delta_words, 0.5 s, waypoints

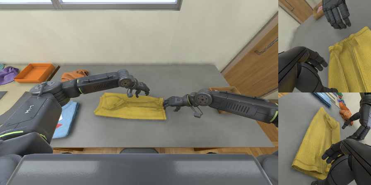R 191 529 249, -6 100 2, -95 -7 29, 48, tips 13 9 104, 18 69 105, 3 69 105, -11 70 102, -23 72 92. L 19 505 337, -1 100 -1, -95 -1 -32, 48, tips 13 -9 104, 18 -69 106, 3 -70 105, -11 -70 102, -23 -72 92. Base. Head 0 54. Camera 1384, 0 82 58, 100 0 0

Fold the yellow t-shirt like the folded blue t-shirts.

R left 23 down 29 near 14 ccw 10 open 1t500501500i500500500m500500500r500500500l500500500 L right 112 down 43 away 11 cw 12 tipleft 1t500500500i500500500m500500500r500501500l500500500 B500500500
